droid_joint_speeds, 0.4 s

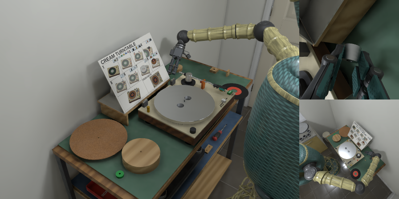R joints 90 56 75 74 -43 -73 -18, 827 -377 107, -9 65 -75, 37 -68 -64, 26. Torso joints 716. Base. Camera -7 925 1042, 49 -63 -60, -79 -61 -1

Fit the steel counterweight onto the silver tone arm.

[-0.15, -0.09, 0.29, -0.10, -0.19, -0.41, -1.30, 1.00, 0.002, 0.000, 0.000, 0.000]
